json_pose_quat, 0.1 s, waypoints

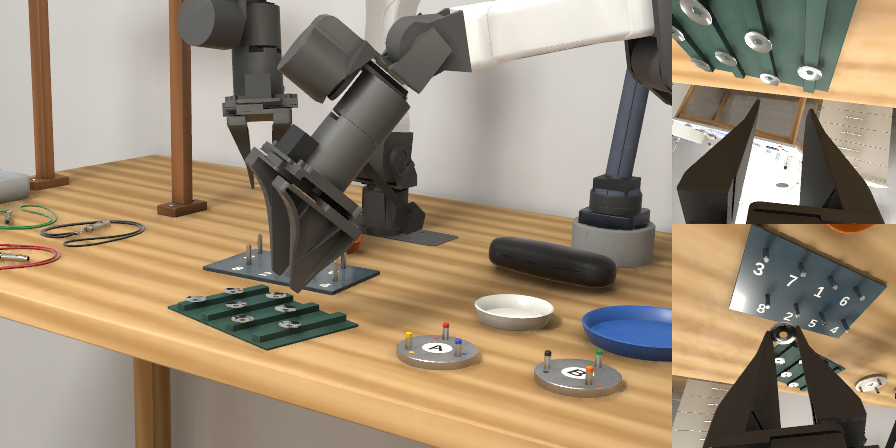R 300 -316 104, 14 17 -98, -64 77 5, 21. L 478 -134 61, 49 -39 -78, 46 87 -15, 40. Camera 1304 508 350, -79 -57 -22, -58 81 2
{"right": {"position": [0.300, -0.316, 0.104], "rotation": [0.094, -0.333, 0.936, 0.060], "gripper": 0.021}, "left": {"position": [0.478, -0.134, 0.061], "rotation": [0.299, 0.203, 0.921, -0.148], "gripper": 0.040}}

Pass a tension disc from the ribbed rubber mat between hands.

{"right": {"position": [0.288, -0.330, 0.086], "rotation": [0.025, -0.333, 0.942, 0.016], "gripper": 0.017}, "left": {"position": [0.485, -0.131, 0.042], "rotation": [0.327, 0.215, 0.914, -0.104]}}
